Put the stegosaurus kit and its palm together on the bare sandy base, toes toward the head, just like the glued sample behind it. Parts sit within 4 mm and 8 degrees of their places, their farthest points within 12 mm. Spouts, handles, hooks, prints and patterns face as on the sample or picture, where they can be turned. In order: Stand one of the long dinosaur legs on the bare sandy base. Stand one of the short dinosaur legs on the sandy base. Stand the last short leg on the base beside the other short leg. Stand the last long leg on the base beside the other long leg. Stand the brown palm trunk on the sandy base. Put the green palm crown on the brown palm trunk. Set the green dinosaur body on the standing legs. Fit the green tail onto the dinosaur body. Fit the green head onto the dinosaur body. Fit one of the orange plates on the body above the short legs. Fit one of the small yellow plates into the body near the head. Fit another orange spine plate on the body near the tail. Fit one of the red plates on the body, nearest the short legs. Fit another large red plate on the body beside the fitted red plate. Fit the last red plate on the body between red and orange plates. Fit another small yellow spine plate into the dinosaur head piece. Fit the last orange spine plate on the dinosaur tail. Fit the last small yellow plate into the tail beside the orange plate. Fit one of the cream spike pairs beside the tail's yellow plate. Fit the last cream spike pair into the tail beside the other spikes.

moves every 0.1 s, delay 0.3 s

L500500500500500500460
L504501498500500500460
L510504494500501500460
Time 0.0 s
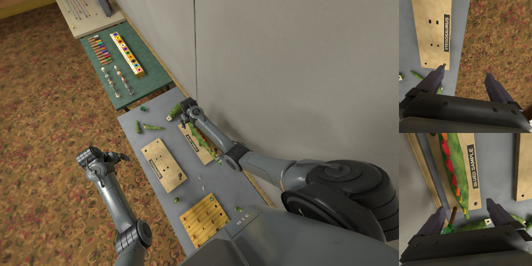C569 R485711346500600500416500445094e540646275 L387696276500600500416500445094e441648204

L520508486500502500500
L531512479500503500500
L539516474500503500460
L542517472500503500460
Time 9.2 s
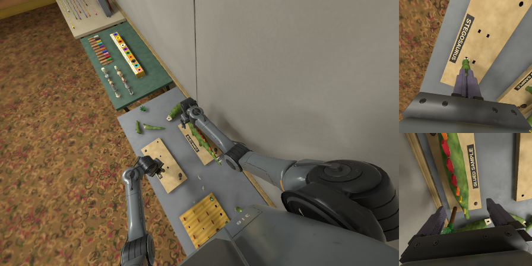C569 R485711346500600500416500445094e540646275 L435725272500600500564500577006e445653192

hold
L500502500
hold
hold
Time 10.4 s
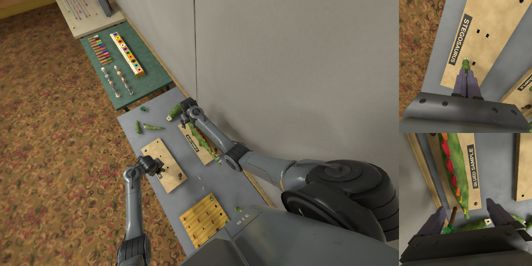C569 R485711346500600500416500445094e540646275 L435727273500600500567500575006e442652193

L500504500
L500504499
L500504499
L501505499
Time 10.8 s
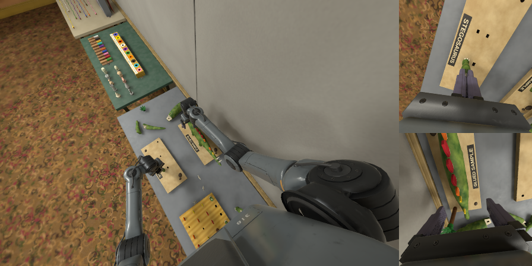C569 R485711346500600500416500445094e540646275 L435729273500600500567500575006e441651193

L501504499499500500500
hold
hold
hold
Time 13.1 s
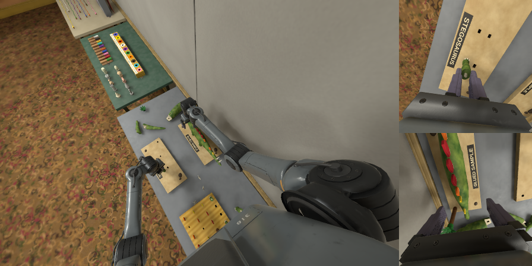C569 R485710346500600500416500445094e540646275 L435732273500600500566500575020e439651193

L504483498500499500506
L510485495500497500500
L519489490500495500500
L530495483500493500500
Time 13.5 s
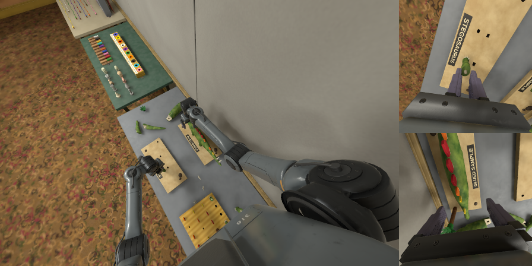C569 R485711346500600500416500445094e540646275 L435728273500600500566500575020e441651193

L539500478499491500500
L544503476499490500500
L546504476500489500500
L546503474500488500500
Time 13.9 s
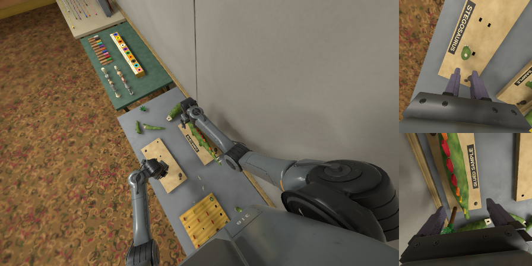C569 R485711346500600500416500445094e540646275 L445724267500600500559500580026e449654188

L547502474500489500500
L547502474500489500500
L547502475500489500500
L547502475500489500500
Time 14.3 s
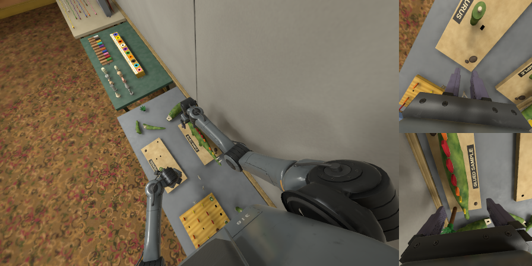C569 R485711346500600500416500445094e540646275 L466725256500600500545500589026e456656175

L546502475500489499500
L546502475500489499500
L546502475500489500500
L545501476500489500500
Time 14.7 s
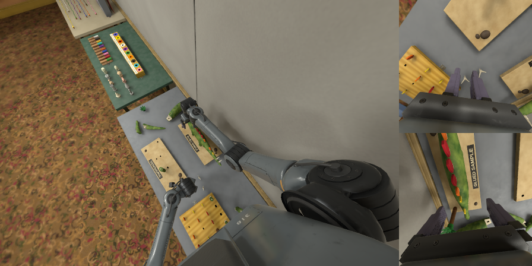C569 R485711346500600500416500445094e540646275 L487726244499600500529500596026e455655166

L542502477500490499500
L535503480500492499500
L527504485500494500500
L518504491500496500500
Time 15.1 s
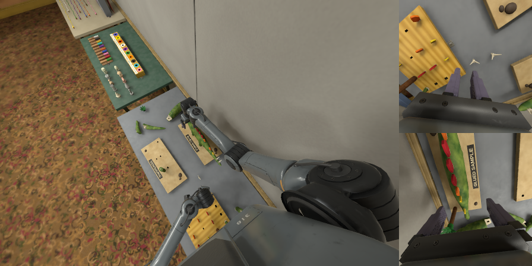C569 R485711346500600500416500445094e540646275 L507727233500600500512500599026e452655165

L511505495500498500500
L505505497500499499500
L501505500
L499504500
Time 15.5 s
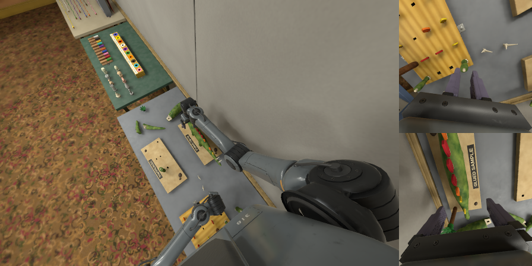C569 R485711346500600500416500445094e540646275 L517729227500600500504500600026e451655168

hold
hold
L500500500
hold
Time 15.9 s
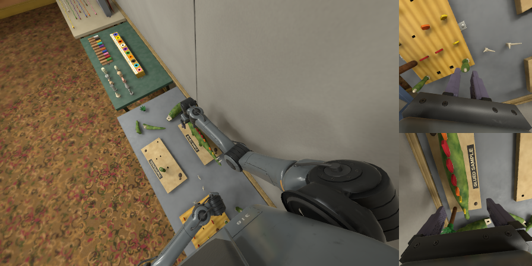C569 R485711346500600500416500445094e540646275 L518730227500600500503500600026e451655169

hold
L500502500
L500505500
L500508500500499500500
L500510500500498500500
L500510499
L500509500500499500500
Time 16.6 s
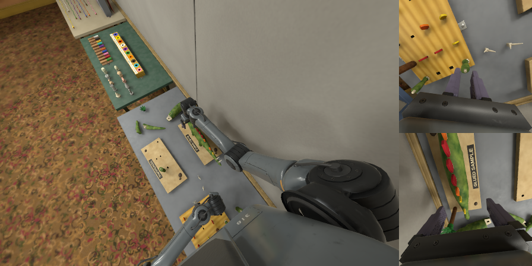C569 R485711346500600500416500445094e540646275 L518732227500600500503500600026e451655170

L500506500
L500503500
L500502500
hold
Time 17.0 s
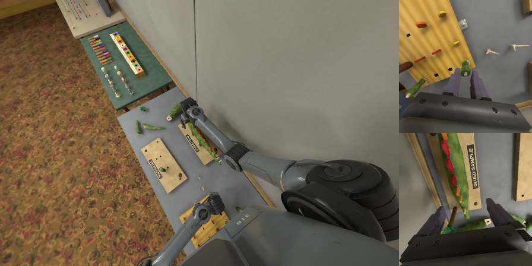C569 R485711346500600500416500445094e540646275 L518736227500600500501500600026e451655171

hold
L500500500500500500474
hold
hold
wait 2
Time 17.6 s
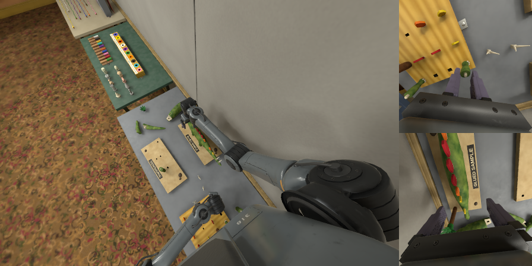C569 R485711346500600500416500445094e540646275 L518737227500600500501500600026e451655172

hold
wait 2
L500497500
L500494500
L500490500
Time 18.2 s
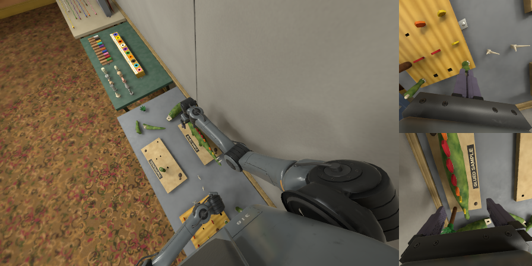C569 R485711346500600500416500445094e540646275 L518737227500600500501500600006e451655172

L500485500
L500483500
L499483500
L494484504
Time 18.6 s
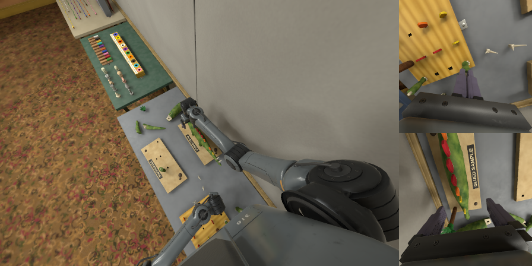C569 R485711346500600500416500445094e540646275 L518733227500600500501500600006e451655171

L488484508
L480486514
L472488519500499501500
L463490524
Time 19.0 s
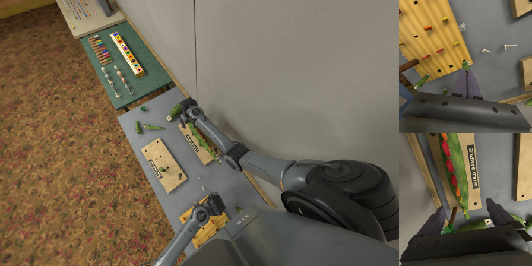C569 R485711346500600500416500445094e540646275 L516726228500600500501500600006e452655167

L458491529
L456491530500499500500
L455491530
L454491530
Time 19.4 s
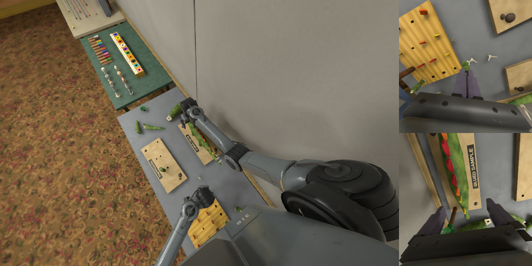C569 R485711346500600500416500445094e540646275 L502721237500600500500500600006e455655163

L454491530
L455491530500499501500
L455491531
L455491531500499500500
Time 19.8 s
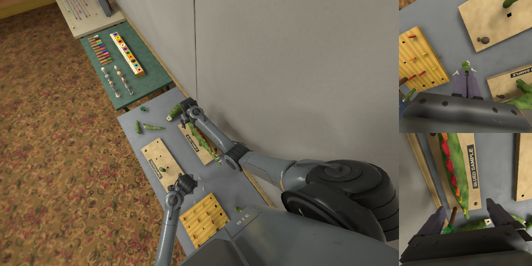C569 R485711346500600500416500445094e540646275 L482717251500600500499500600006e463656164

L455491530
L455491530501499501500
L455490530501499501500
L454490530
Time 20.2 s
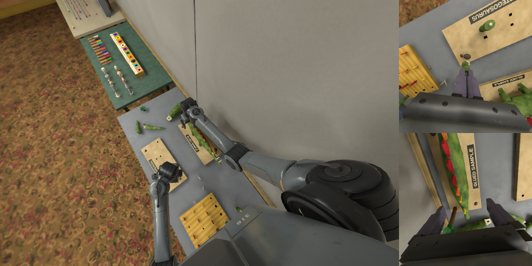C569 R485711346500600500416500445094e540646275 L462713264501600500498500600006e468656175

L455491531500499500500
L455492530
L457493529
L463499524500499501500
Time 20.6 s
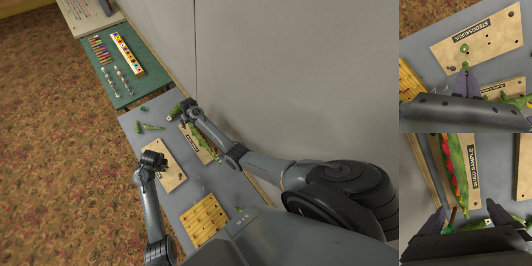C569 R485711346500600500416500445094e540646275 L442709278500600500497500600006e464655191

L470506520
L479515514
L486523509e484494506
L494531504
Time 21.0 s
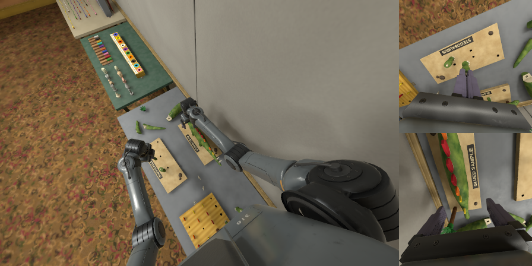C569 R485710346500600500416500445094e541646275 L425708290500600500495500600006e453650206

L499535501501500500500
L500534499
L500528499
L500519500
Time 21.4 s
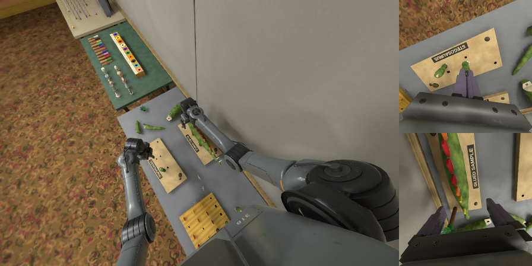C569 R485711346500600500416500445094e540646275 L420719294500600500495500600006e445647210

L500511500
L500505500
L501502500
hold
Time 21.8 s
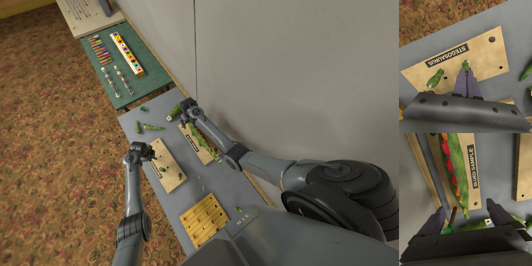C569 R485711346500600500416500445094e540646275 L420730293500600500495500600006e442645212

hold
hold
L500500500
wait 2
L500501501
L499503501501499500500
L499504500
L500505499
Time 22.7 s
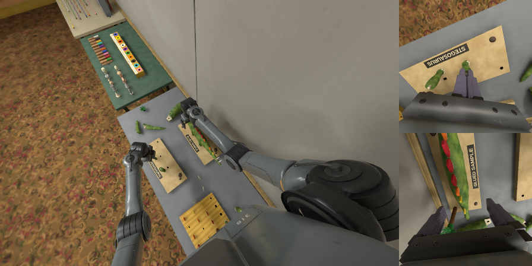C569 R485711346500600500416500445094e540646275 L420731293500600500495500600006e442645213

L501504500
L501504500
L500505498
L500505498
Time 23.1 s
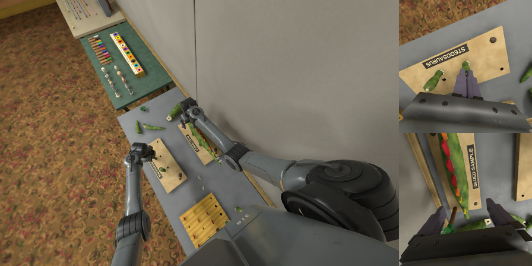C569 R485711346500600500416500445094e540646275 L420733293500600501494499600006e441644213

hold
hold
hold
L501503499
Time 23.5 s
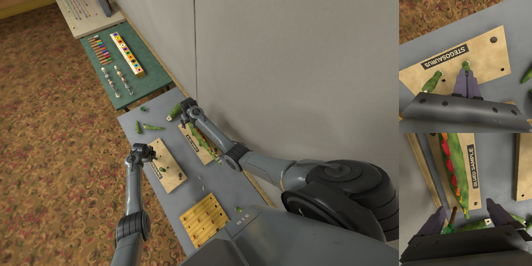C569 R485711346500600500416500445094e540646275 L420734293500600502494498600006e441644213

L501505499
L501505499
L501505498
L500505499
L500505499
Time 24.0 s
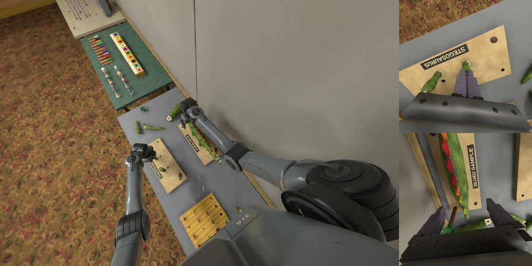C569 R485711346500600500416500445094e540646275 L420735294500600502494498600006e441644214

L501505498
L501505497
hold
hold
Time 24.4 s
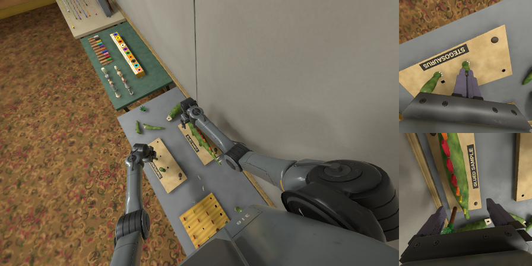C569 R485711346500600500416500445094e540646275 L420736294500600501494499600006e441643214

R499499499 L501504498
R498496498 L501503499499500500514
R496493496 L500501499
R494491495 L500500500500500500500
R493490495
R492489496
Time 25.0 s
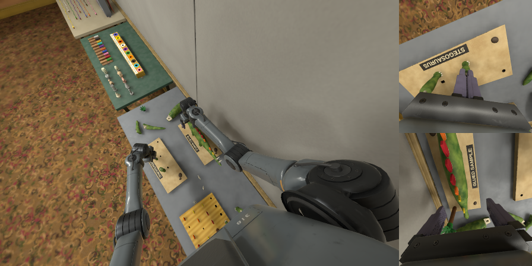C569 R484709346500600500416500445094e540646275 L420736294500600501494499600006e441643215

R493490496 L500497500
R493491495 L500494500
R494491495 L500490500
R494491496 L500487500
